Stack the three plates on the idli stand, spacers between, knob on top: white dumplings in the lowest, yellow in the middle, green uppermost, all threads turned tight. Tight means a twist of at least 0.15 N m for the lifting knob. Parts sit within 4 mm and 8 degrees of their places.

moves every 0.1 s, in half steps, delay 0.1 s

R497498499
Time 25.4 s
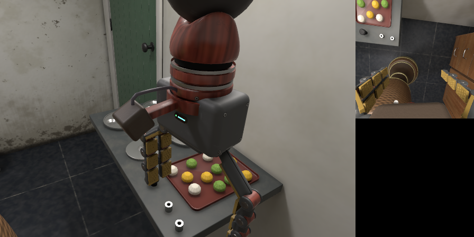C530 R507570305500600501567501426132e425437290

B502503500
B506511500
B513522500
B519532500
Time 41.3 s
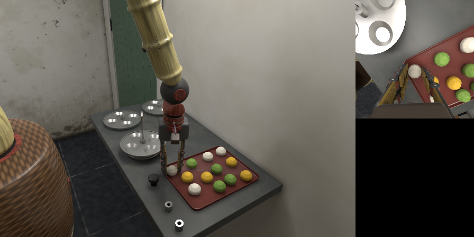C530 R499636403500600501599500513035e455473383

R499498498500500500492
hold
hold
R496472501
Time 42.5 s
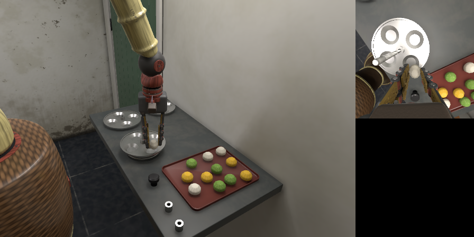C530 R480624423500600499599500513031e439462392

R489526509
R499518498
hold
hold
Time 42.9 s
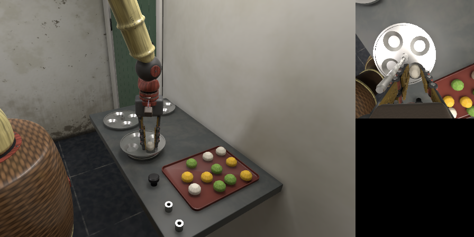C530 R477629426500600500599500513031e440466396

hold
hold
hold
R502498496
hold
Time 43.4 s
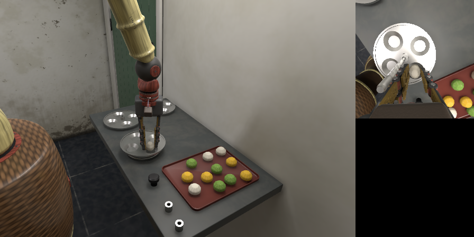C530 R477629426500600500599500513031e440466396

hold
hold
R501502497
R502508496502500499514
hold
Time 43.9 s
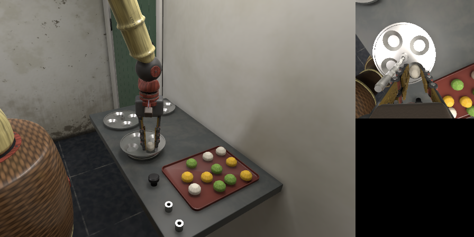C530 R478629426500600500599500513031e440466396

R499500496
hold
hold
hold
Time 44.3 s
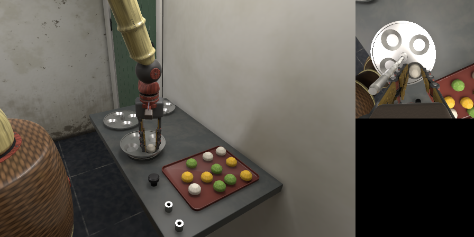C530 R478630425500600500599500513044e440467396

R501494497
R499476491
R496460479500502500503
R496464447500508500500
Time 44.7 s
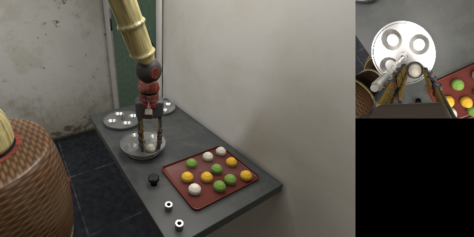C530 R478629425500600500599500513045e440465395

R502486417498512501500
R531502410498516501500
R562508417500516500500
R581510427500516500500
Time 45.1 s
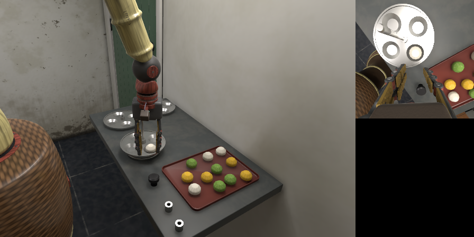C530 R481625409500600500600500504048e442462384

R587508432500516500500
R588508434499516498500
R589508435499516498500
R589508438497516499500
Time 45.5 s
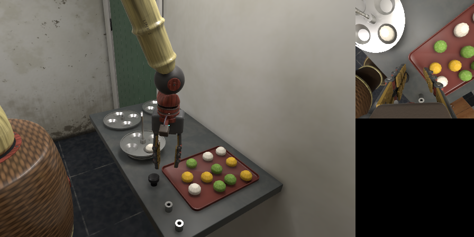C530 R499627395499600501600501492048e453467375

R584506442497516499500
R567504453499516498500
R549504465498516497500
R527500482498510497500
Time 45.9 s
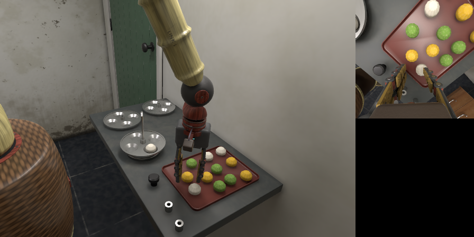C530 R515629383499600501598501481048e460472370

hold
hold
hold
hold
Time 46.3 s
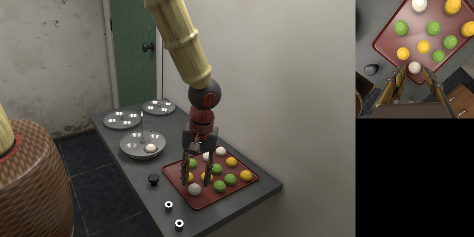C530 R517630382500600500597500478048e461472369

hold
hold
R496496501
hold
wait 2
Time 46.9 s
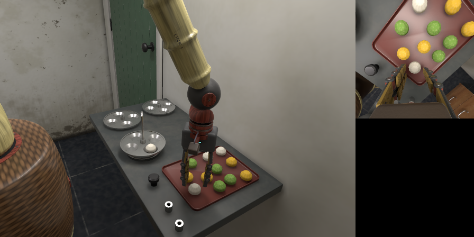C530 R517630382500600500598500478048e461472370

R498512501
R498528501
R498532501
R500520500500500500482
R497508499
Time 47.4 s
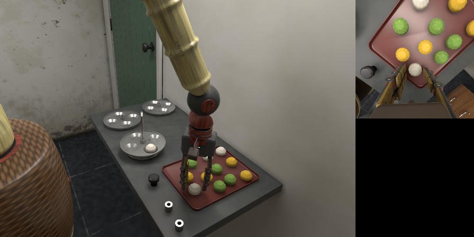C530 R518635382500600500598500478048e464476370

R496502501
hold
R497498499
hold
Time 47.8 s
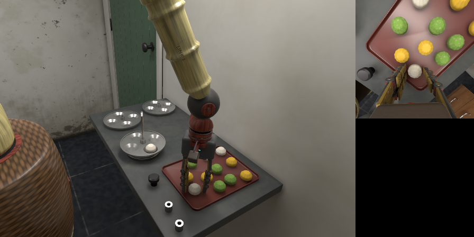C530 R517636382500600500597500478042e464477370

hold
hold
hold
R497496499500500500493
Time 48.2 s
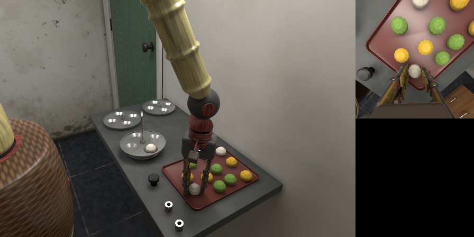C530 R517636382500600500597500478033e464477370

hold
hold
R498474501
R493450504500502500506
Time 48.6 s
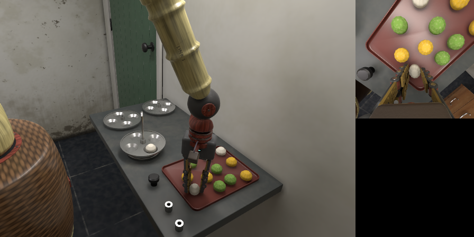C530 R517636382499600500597501478032e464476370

R475438519502510499500
R448446537500518500500
R426462555500522500508
R415478564500524500500
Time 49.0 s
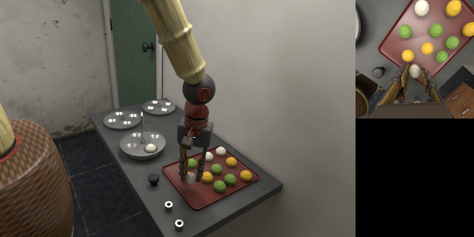C530 R511625387500600500595500469030e454466373

R410490567500524500500
R409494566501524502500
R412496566501524502500
R411496565501524502500
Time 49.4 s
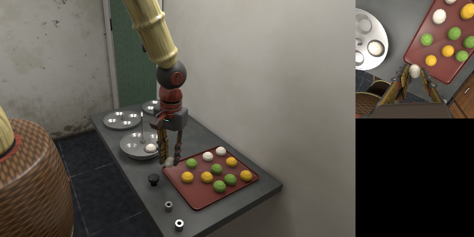C530 R492623402501600499588499453031e444462381

R409496566501524502500
R410496567503524501500
R410498567503524501500
R414500565501524502500
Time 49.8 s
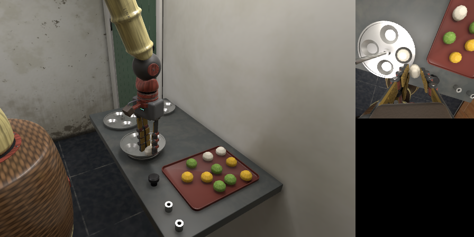C530 R476623414501600499580499440031e436460387

R422506557502524503500
R438514544502522503500
R465522526502514503500
R488524511503506501500
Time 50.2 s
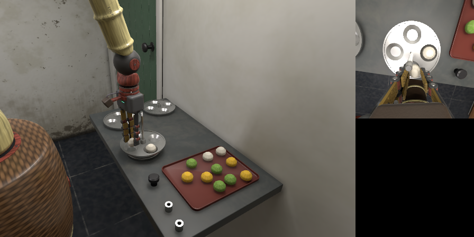C530 R460625426500600499569499428031e429460395

R500516500
hold
R499496496500500500500
hold
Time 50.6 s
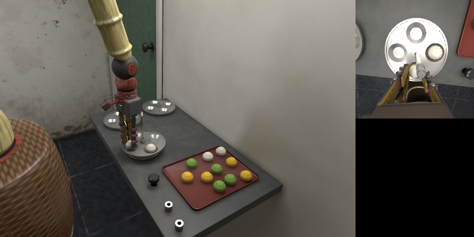C530 R459628428500600500567500426031e430462398

R501498497
R502502496
R504504492
R503506493
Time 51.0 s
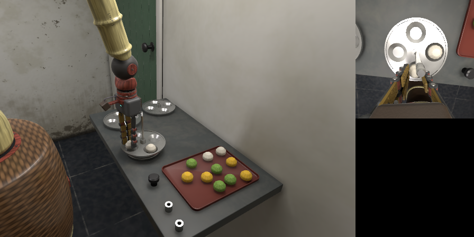C530 R459629427500600500567500426031e430463398

R501506494500500500514
hold
hold
hold
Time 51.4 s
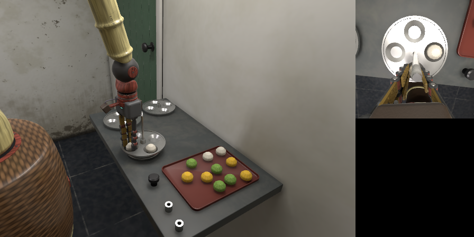C530 R459630427500600500567500426031e431464398

hold
hold
hold
hold
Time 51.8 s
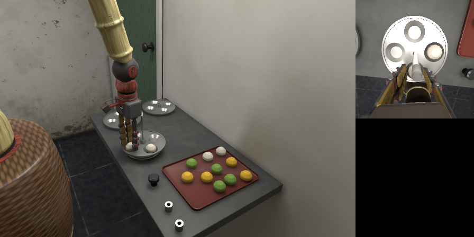C530 R459630427500600500567500426045e431464398

R500494500
R504476502
R513456508500500500503
R533452528
R556460547500498500500
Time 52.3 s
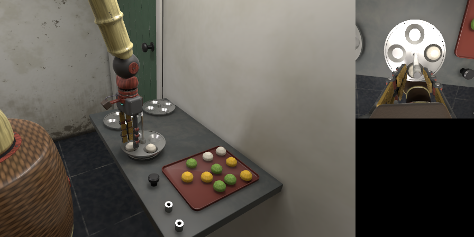C530 R461625428500600500567500426045e429460396

R574480561
R584496561500496500500
R592506544
R599506522502498499500
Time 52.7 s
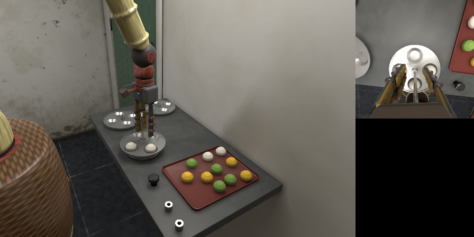C530 R477622441499600499569500427048e437465401

R602506497502498499500
R602506480502496499500
R600506466
R599506460501498497500
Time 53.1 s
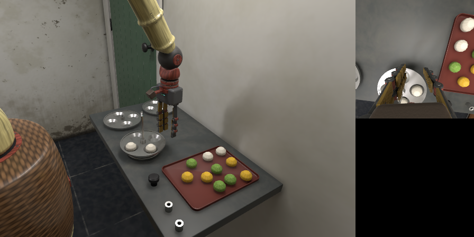C530 R496624441499600500570501429048e446471401

R597506454501496497500
R594508454
R593508455
R586512459499498498500
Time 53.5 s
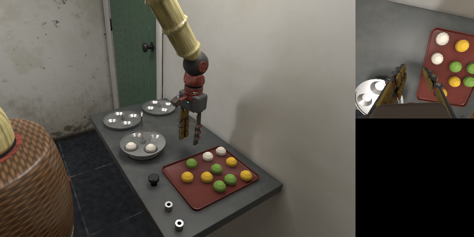C530 R519626431499600500572501430048e460479394

R570514468499496498500
R547516476
R523508487501498497500
hold
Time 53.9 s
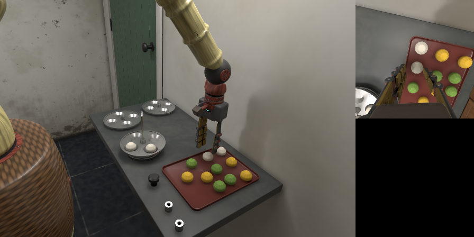C530 R532630424499600500573501432048e466484392

hold
hold
hold
hold
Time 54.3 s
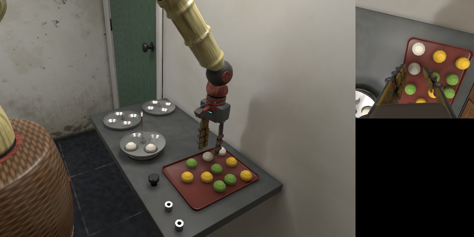C530 R532630424500600500573500432048e466484392

R494514499500490500500
R491528497500482500500
R491532497500486500500
R497520499500494500482
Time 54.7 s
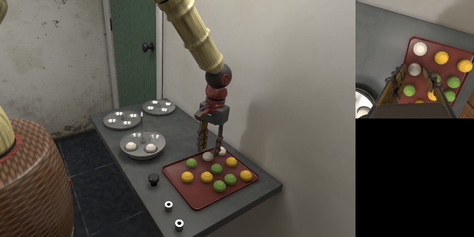C530 R532633424500600500577500437048e467486392

R497510499
hold
R497498499
hold
